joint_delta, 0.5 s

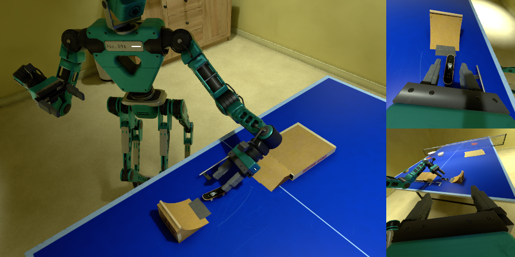R joints 20 23 4 132 -98 81 -20, 402 -105 1025, 38 89 -26, 92 -40 -1, 94. L joints 25 38 17 68 -100 93 -74, 517 414 824, 46 -68 -57, -83 -56 0, 47. Torso joints 122. Camera 1070 435 1540, -74 -14 -66, -14 99 -5

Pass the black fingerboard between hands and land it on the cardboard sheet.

R501500500500500500501500 L501477484472485473470500
